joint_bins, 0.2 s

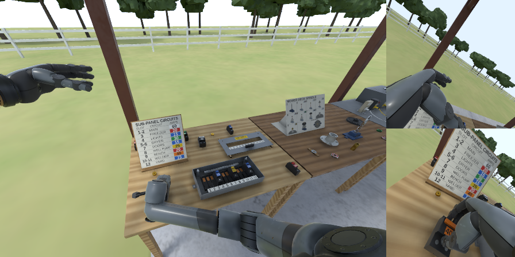R joints 24 11 -59 83 -11 -79 83, 536 11 74, 0 1 -100, 96 -29 0, 34, tips 16 20 123, 26 70 125, 6 71 125, -13 41 59. L joints 36 60 -1 104 -90 50 -115, 587 137 640, 19 -94 -27, -98 -18 -5, 96, tips 17 13 122, 29 -106 124, 6 -107 125, -18 -107 121. Torso joints 859. Base. Camera 134 -26 767, 75 -24 -61, -30 -95 0

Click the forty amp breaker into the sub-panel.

129 130 135 148 131 112 117 50 128 128 128 128 128 128 128 128 128 128 128 128 128 128 128 128 128 128 128 255 128 128 128 128 128 128 128 128 128 128 128 128 128 128 128 128
